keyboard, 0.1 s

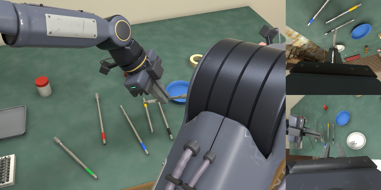R 173 466 479, -51 77 38, 86 44 25, 24. L 43 519 517, 53 85 -4, 32 -15 94, 7. Camera 655, -1 70 71, 100 2 0

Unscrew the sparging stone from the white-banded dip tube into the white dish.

R> a9 r2 k5 e6 j8 L> x7
